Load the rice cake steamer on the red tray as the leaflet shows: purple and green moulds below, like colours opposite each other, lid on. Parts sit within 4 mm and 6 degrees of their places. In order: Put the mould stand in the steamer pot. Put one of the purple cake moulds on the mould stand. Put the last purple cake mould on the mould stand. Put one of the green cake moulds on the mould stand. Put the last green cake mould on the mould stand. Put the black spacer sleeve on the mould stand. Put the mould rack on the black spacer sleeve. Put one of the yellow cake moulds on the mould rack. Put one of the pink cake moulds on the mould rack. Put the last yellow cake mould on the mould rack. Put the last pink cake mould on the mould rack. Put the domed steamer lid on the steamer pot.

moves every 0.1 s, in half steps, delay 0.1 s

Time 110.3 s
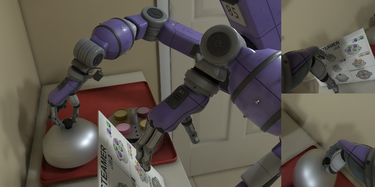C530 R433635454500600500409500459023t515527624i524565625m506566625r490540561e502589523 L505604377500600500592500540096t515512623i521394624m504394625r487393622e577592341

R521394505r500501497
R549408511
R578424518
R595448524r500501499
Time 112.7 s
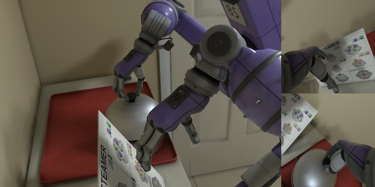C530 R483626466501600498409500459023t515527624i524564625m506565625r490543556e521590550 L505604377500600500592500540096t515512623i521394624m504394625r487393622e577591341

R500514500
R500506500
hold
hold
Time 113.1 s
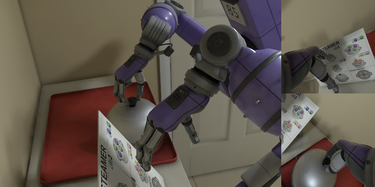C530 R483629466501600499409500459023t515526624i524564625m506565625r490543555e521592550 L505604377500600500592500540096t515512623i521394624m504394625r487393622e577591341

hold
R500502500t501509498i499496499m500496499
R500504500t499500500i500499500m500499500
Rt500499500i500501500m500501500
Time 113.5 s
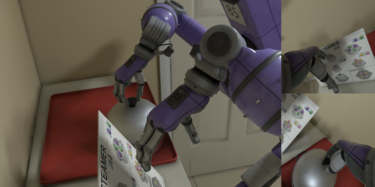C530 R483630466501600498409500459024t515526624i524564625m506565625r490543555e521592550 L505604377500600500592500540096t515512623i521394624m504394625r487393622e577591341

Rt500499500i500502500m500502500
Rt500499500i500502500m500502500
R502498501t500498500i500503500m500503500
R501482503t500492500i500509500m500508500r500498504
R502462507t500487500i500514500m500513500r500497506e504496501
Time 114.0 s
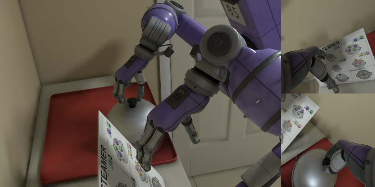C530 R483630466501600498409500459029t515524625i524567626m506568625r490543555e521592550 L505604377500600500592500540096t515512623i521394624m504394625r487393622e577591341

R502444524t500484500i500517500m500516500r500498508e509504510
R504436544t500486500i500515500m500515500
R504438563r500500504
R506444574
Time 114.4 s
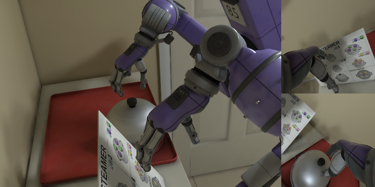C530 R483620471501600498409500459064t515507625i524586626m506586626r490540563e523592552 L505604377500600500592500540096t515512623i521394624m504394625r487393622e577592341

R506456574
R508466570m500501500r500500501
R505482559
R503498541
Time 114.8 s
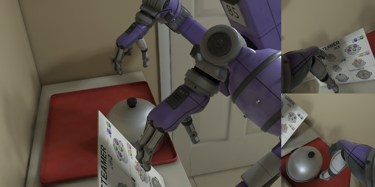C530 R485610486500600498409500459072t515503625i524590626m506590626r490540565e528599559 L505604377500600500592500540096t515512623i521394624m504394625r487393622e577592341

R501502522
hold
R500500500
hold
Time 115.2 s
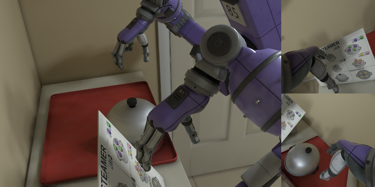C530 R485609491501600498409500459072t515503625i524590626m506591626r490540566e529603561 L505604377500600500592500540096t515512623i521394624m504394625r487393622e577592341

hold
hold
hold
hold
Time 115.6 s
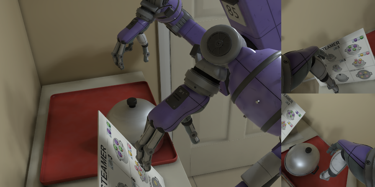C530 R485610491501600498409500459072t515503625i524590626m506591626r490540566e529603561 L505604377500600500592500540096t515512623i521394624m504394625r487393622e577592341

hold
hold
hold
hold
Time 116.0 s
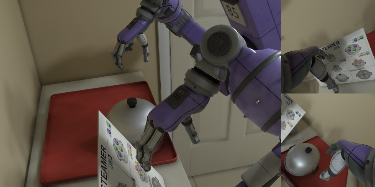C530 R485610491501600499409500459072t515503625i524590626m506591626r490540566e529603561 L505604377500600500592500540096t515512623i521394624m504394625r487393622e577592341

done
